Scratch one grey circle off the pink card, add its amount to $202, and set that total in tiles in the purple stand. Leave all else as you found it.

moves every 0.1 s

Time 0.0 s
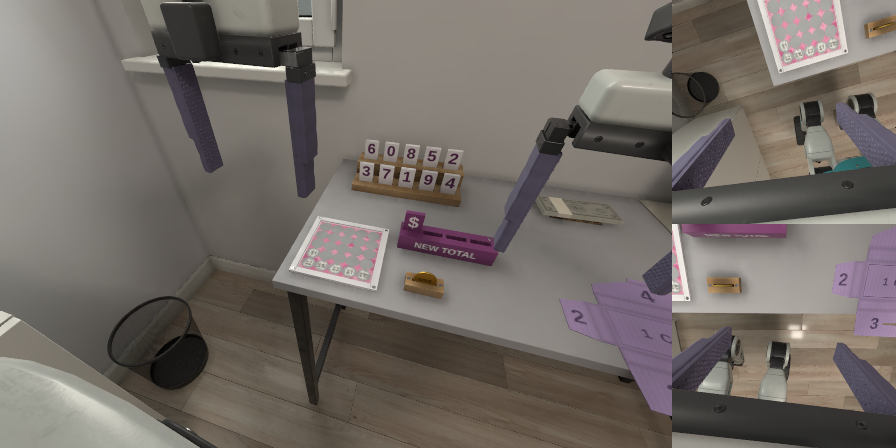C540 R562556297500600500591500458128e606500237 L475544322500600500591500458128e406484291

hold
B500500496
B501500485
B502500470
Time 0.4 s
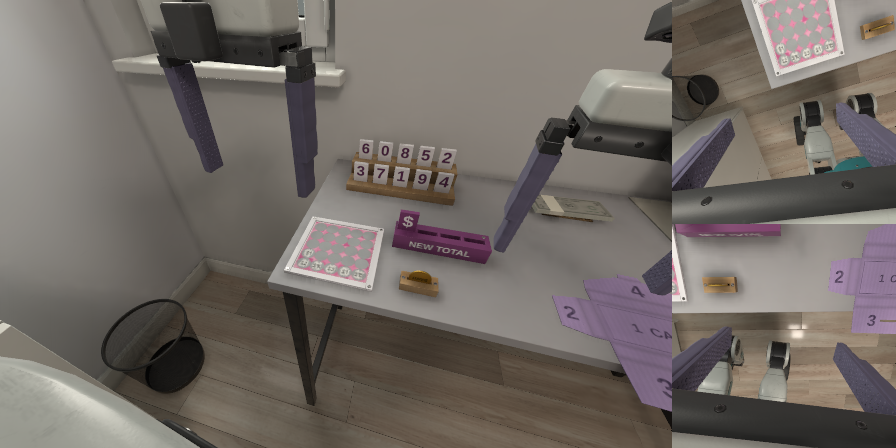C540 R562556297500600500591500458128e606500239 L475544322500600500591500458128e405484290

L501500500 B503500456
R501500499 L501500500 B504500446
R501500499 L501500500 B505500438
L501500500 B505500432
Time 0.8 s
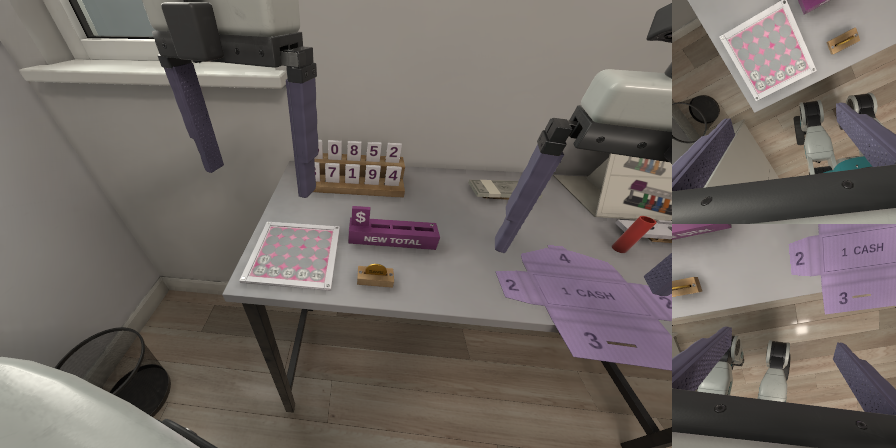C540 R562556297500600500591500458128e605500240 L475544322500600500591500458128e404484289

B505499429
B505499431
B504500436
R500500500 B503500444
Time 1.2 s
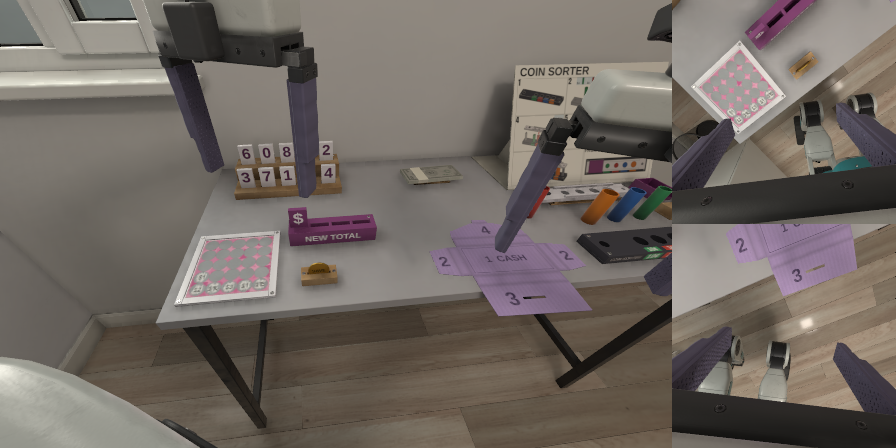C540 R562556297500600500591500458128e606500239 L475544322500600500591500458128e405484289

B503500454
R500500500 B503500467
B502500481
L498500500
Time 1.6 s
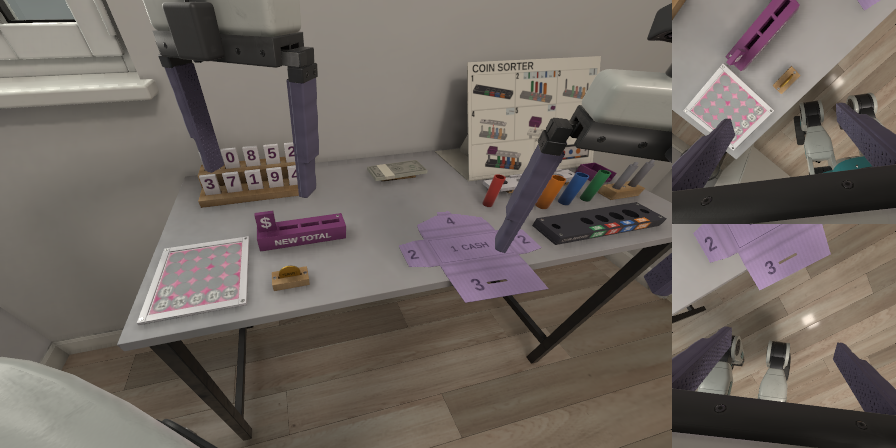C540 R562556297500600500591500458128e606501237 L475544322500600500591500458128e406484291

R499500501
R499500501
hold
hold
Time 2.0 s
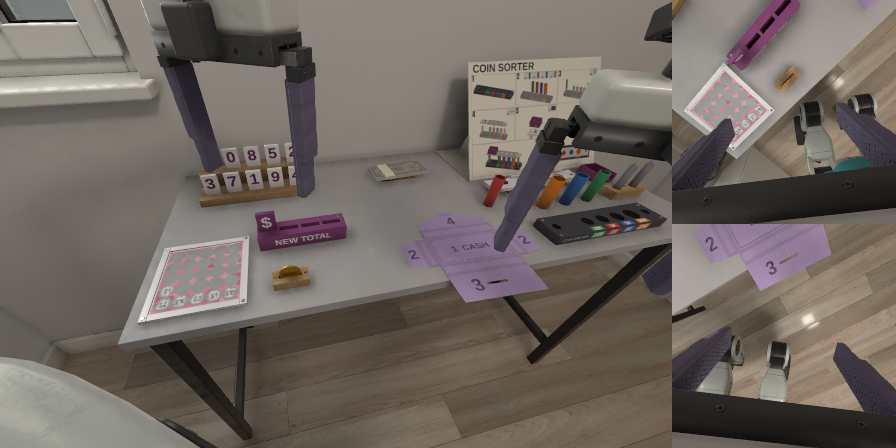C540 R562556297500600500591500458128e606500237 L474544322500600500591500458128e406484291

L501508501500506500488
L502516501500512500473
L502521502500514500500
L503523502500516500460
